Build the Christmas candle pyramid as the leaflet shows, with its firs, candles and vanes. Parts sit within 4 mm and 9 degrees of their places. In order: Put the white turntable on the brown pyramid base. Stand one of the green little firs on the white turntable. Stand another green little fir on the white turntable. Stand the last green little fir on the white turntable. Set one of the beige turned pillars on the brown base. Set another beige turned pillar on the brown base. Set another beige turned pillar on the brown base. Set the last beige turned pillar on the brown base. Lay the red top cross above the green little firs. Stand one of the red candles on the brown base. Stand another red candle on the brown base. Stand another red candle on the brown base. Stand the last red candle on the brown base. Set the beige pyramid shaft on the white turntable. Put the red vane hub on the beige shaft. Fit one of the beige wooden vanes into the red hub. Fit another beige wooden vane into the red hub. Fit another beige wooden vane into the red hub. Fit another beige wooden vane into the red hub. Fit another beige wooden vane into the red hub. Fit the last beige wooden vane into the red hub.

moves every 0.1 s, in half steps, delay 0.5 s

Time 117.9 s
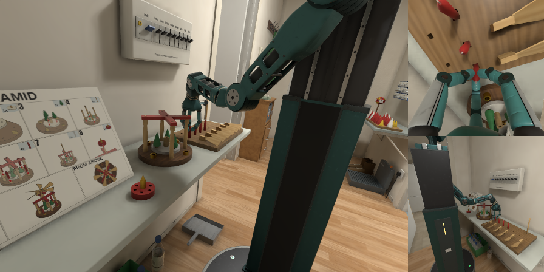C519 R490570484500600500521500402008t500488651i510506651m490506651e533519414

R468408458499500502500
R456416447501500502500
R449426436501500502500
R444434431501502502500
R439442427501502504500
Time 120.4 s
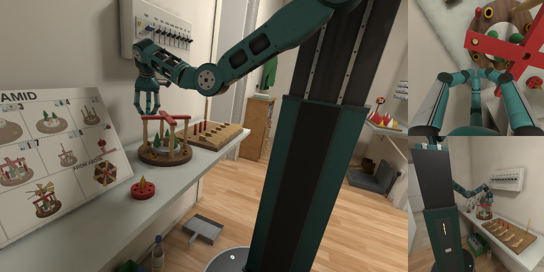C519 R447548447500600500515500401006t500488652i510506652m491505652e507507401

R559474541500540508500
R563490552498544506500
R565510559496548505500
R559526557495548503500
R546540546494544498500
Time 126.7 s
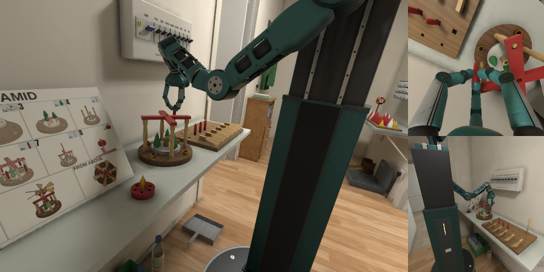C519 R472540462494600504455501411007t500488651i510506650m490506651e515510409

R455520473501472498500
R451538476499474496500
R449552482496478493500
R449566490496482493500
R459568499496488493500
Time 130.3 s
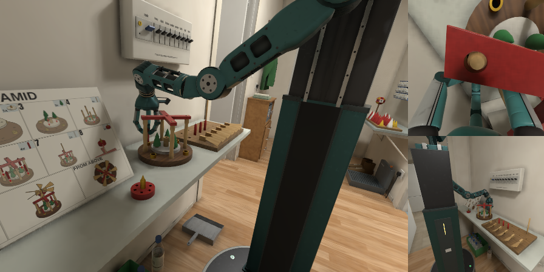C519 R447566448500600500515500401012t500485652i512507651m488507651e508509400

R498460499i502501501m498501501
R500456500
R502454499502500501500
R504450499501500502500
R510444501501498502500
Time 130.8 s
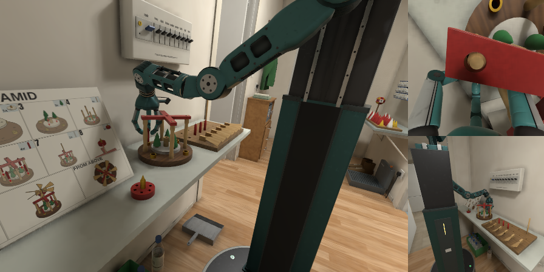C519 R447565448500600500515500401031t500476652i521512652m479512652e509509400

R519436505503498503500
R528438512503500503500
R535446522503500503500
R545458533
R553470548
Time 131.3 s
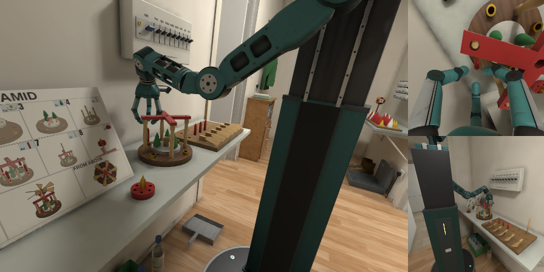C519 R447552448499600501515501401034t500475652i522513652m478513653e508509400

R564480563
R571490575499502498500
R576498581497502497500
R577504583
R576508585499502498500
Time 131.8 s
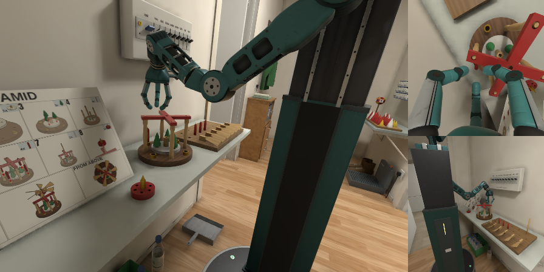C519 R456539453496600504516504401034t500475652i522513652m478513653e512511402

R574514584
R573522584499502498500
R570536579499502498500
R560552568
R546574552500502500500
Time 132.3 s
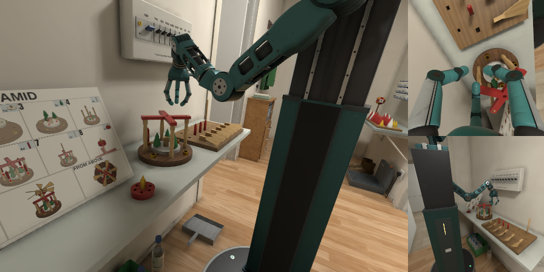C519 R475537473498600502515502401034t500475652i522513652m478513653e520511413

R530584533
R515572514
R503550503
R500524500
hold
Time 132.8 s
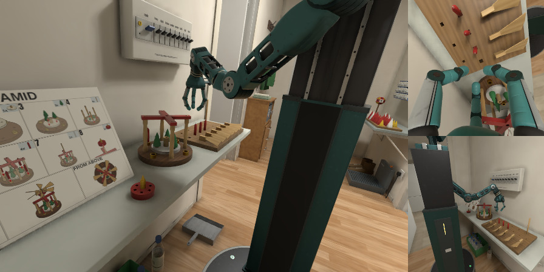C519 R493547493500600500513500401034t500475652i522513652m478513653e530510423

hold
R499520498t500503500i496498500m504498500
R499542498t500509500i492495500m509495500
R501550498t500511500i490494500m511494500
R500540500t500506500i495497499m505497499
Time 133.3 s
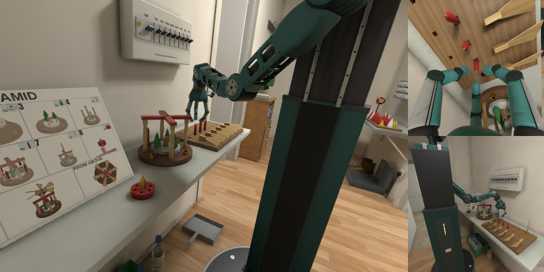C519 R496560496500600500513500401034t500475652i522513652m478513653e533512423

R500524500t500507497i490494495m511494495
Rt500501500i498499500m502499500
Rt500504499i495497498m506497498
Rt500514493i482490489m518490488
Rt500524485i471483477m529483476
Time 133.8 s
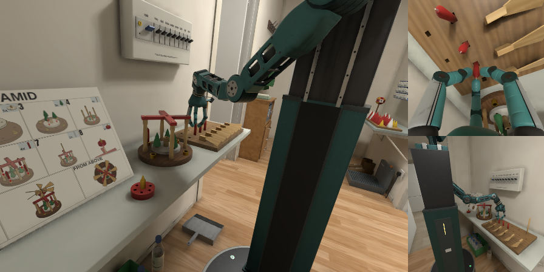C519 R496568496500600500513500401016t500484652i514508653m486508653e533513423

Ri471483477m529483476
R500500500i473484478m527484478
Rt500521487
hold
R500496500i472484478m528484478
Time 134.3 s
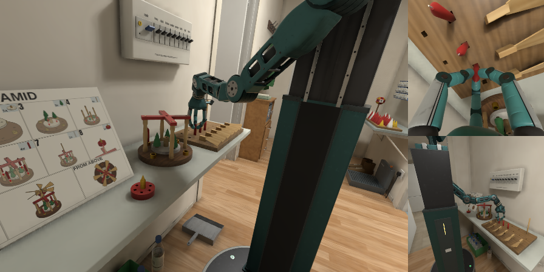C519 R496570496500600500513500401009t500487651i511506651m490506651e534513422

R500484500
R500470500
R500464500
R500466500
R500480500
hold
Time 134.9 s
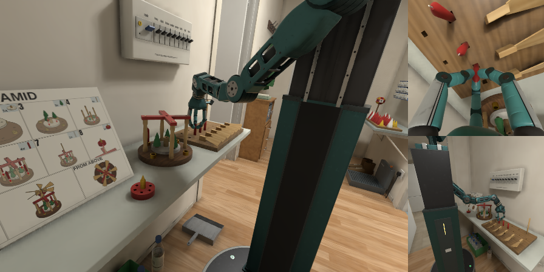C519 R496570496500600500513500401008t500488651i511506651m490506651e534513422

hold
R500498500
R500490500e498488499
R500474500e498472499
R500458500e498458499
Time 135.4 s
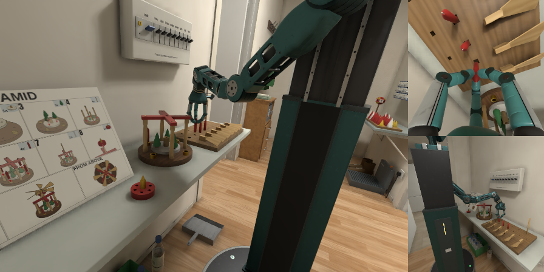C519 R496563496500600501513501401008t500488651i511506651m490506651e533513423

R502448499e498454499
R502444499e498452501
R501448498e498452501
R500456500e498452501
R500470500e498458499
Re500478500
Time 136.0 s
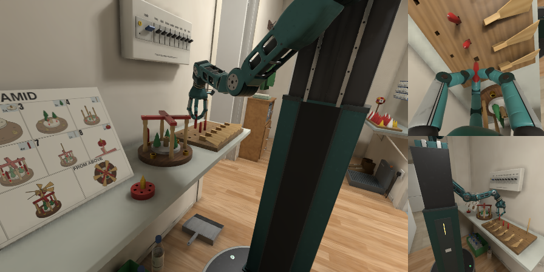C519 R496556496500600501513501401008t500488651i511506651m490506651e533507423

hold
hold
hold
hold
R488490474500504500500
